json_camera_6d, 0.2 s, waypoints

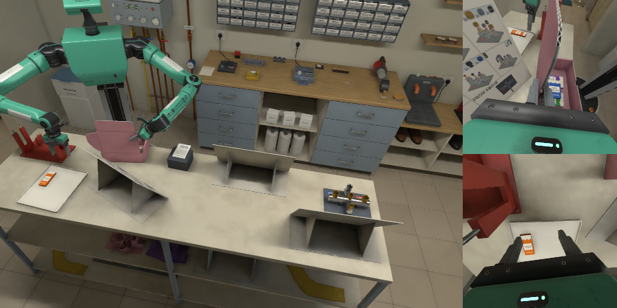R -930 -3 1669, -5 80 60, 99 10 -4, 76. L -542 -86 1674, -84 38 38, 4 -66 75, 7. Base. Camera 1308, 4 -72 -70
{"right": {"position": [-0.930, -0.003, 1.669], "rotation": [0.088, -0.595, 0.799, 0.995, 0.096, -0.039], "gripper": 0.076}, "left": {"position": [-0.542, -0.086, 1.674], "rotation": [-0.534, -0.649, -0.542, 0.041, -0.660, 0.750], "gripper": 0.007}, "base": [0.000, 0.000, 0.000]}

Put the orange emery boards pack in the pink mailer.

{"right": {"position": [-0.970, 0.038, 1.641], "rotation": [0.114, -0.594, 0.796, 0.992, 0.113, -0.058], "gripper": 0.076}, "left": {"position": [-0.543, -0.082, 1.678], "rotation": [-0.545, -0.639, -0.544, 0.036, -0.665, 0.746], "gripper": 0.000}, "base": [0.000, 0.000, 0.000]}
